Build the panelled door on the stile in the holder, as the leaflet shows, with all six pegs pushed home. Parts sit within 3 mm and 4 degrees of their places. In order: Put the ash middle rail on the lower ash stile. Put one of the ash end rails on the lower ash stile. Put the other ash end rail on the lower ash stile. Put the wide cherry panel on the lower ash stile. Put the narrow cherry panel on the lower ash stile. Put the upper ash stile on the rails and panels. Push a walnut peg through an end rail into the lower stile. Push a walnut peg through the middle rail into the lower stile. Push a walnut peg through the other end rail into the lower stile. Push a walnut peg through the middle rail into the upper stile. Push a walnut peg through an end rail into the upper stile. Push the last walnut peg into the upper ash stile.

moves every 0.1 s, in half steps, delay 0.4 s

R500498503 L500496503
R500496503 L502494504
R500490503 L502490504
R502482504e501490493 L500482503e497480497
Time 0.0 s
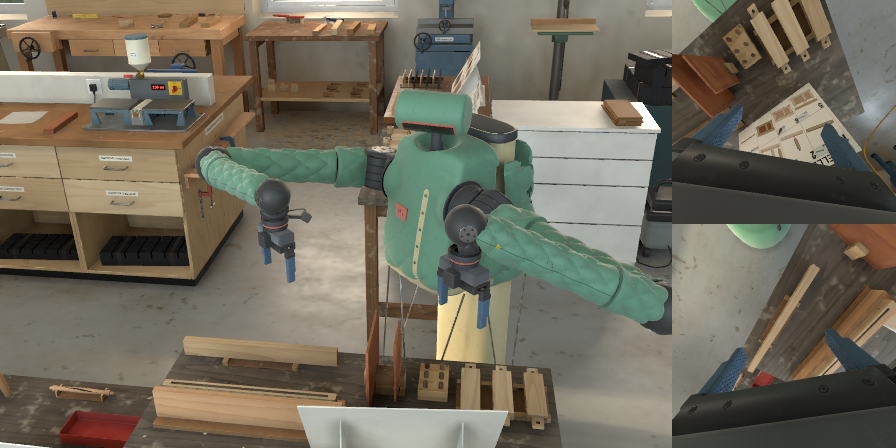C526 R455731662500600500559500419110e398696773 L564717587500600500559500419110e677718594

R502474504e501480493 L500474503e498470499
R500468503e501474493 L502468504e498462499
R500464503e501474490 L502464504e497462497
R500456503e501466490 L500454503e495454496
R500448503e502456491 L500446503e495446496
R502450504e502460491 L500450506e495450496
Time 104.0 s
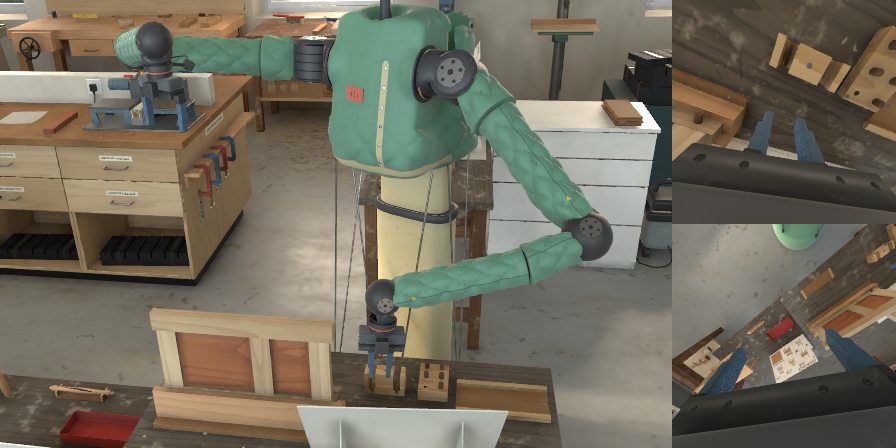C526 R388638686500600500583500445110e344613801 L523778612495600500600505501031e647692635

L583516523538496498500
L577518526538494498500
L573516525538494498500
L560514522533496499500
L547510516525498498500e500500500
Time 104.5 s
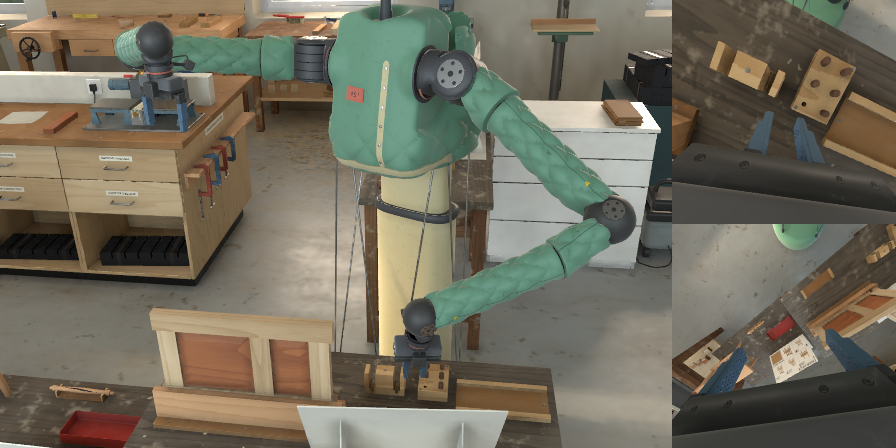C526 R389638686500600500583500445110e344613801 L545782617495594533600503507031e659683639

L528506513515498497500
hold
hold
hold
hold
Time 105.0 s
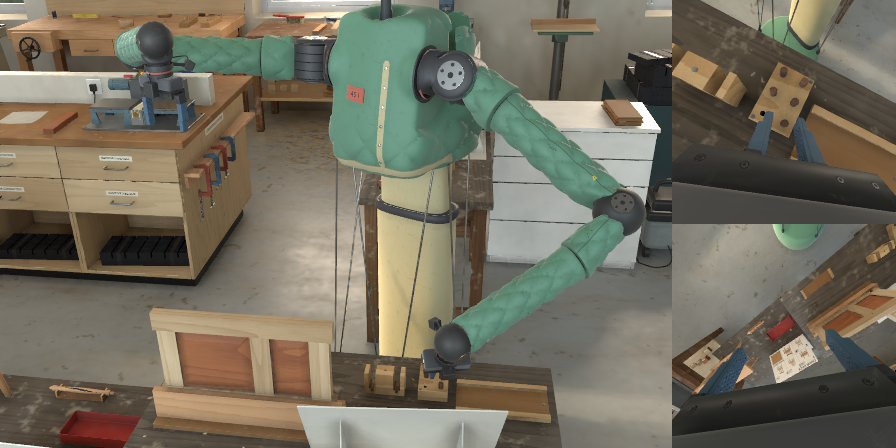C526 R389638686500600500583500445110e344613801 L559786622494583556599500511031e663681640

hold
L500496503
L499496504
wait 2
L500500503502500501495
L499514502
L500530500
L500536500
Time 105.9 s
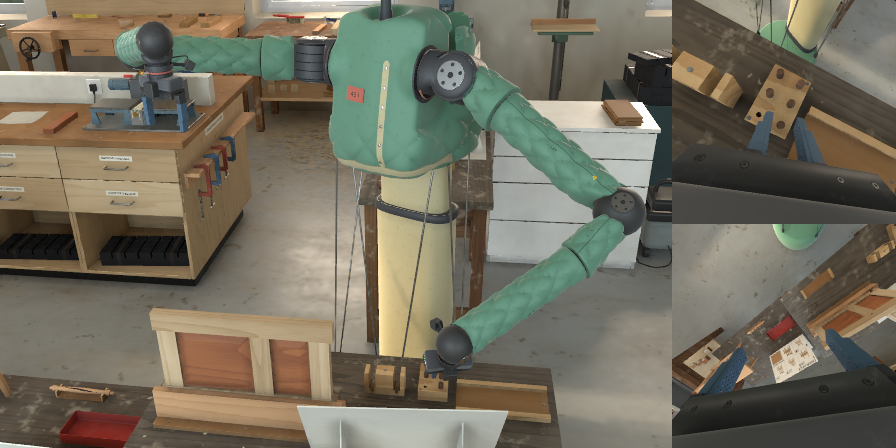C526 R389638686500600500583500445110e344613801 L559786622494583556599500511031e663681641

L500532500
L499518502
L500504503499500502500
hold
hold
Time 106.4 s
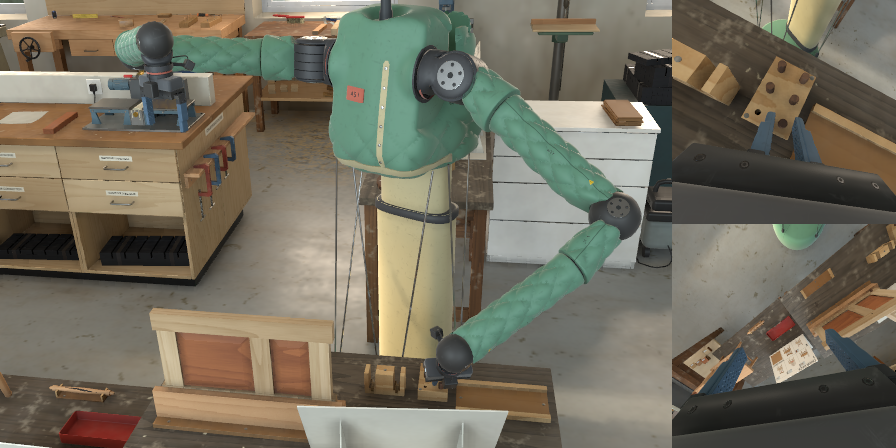C526 R388638686500600500583500445110e344613801 L559793622494582557599500511026e660685641

L500496500500500500475
hold
hold
L500498503
L500494503
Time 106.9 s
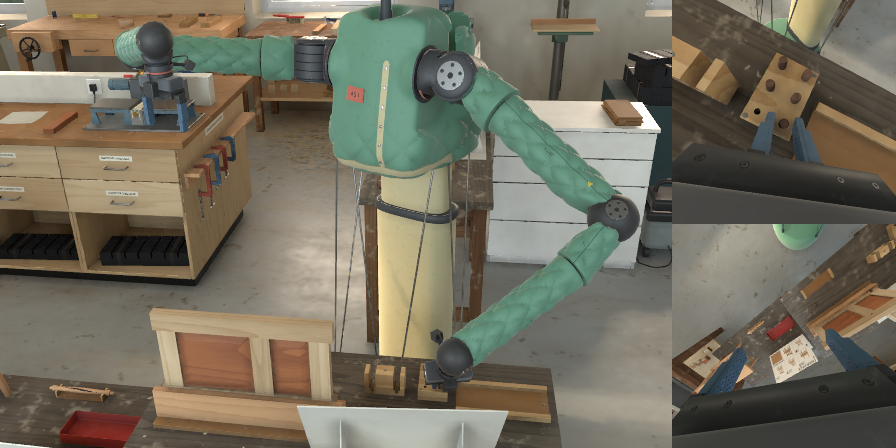C526 R389638686500600500583500445110e344613801 L559794622493582557599501511020e660686641

L500472503
L499448502
L484434500493502499500
L466436500486502501500
L440444496475504502500
L421454494465504501500
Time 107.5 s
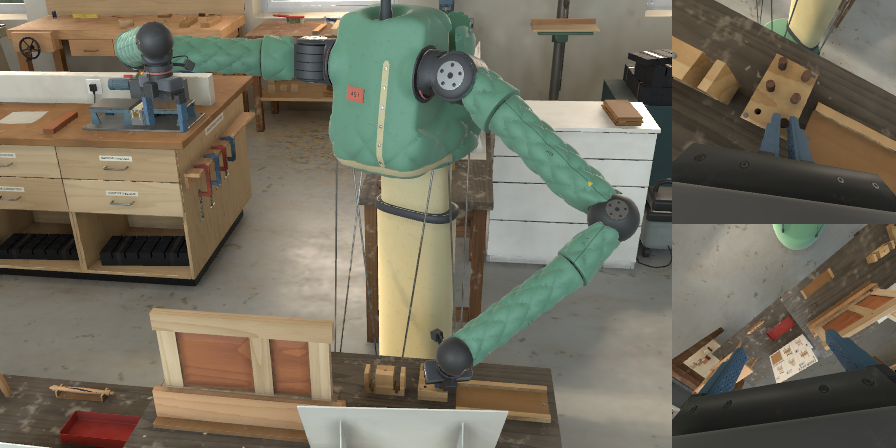C526 R389638686500600500583500445110e344613801 L559791622493582557599501511012e662683641

L407460492460506500500
L409466493460506500500
L406468493459506502500
L409472493459504502500
L409476493459504502500
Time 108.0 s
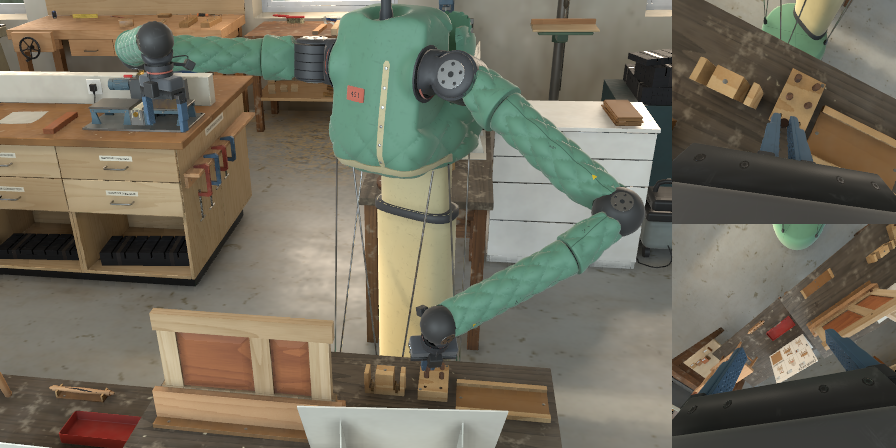C526 R389638686500600500583500444110e344613801 L545777620494592539600503508012e659682638

L410482495461506503500e429542482
L407490495459506502500
L410498495459506502500
L408512498459506502500
L408520498459506502500
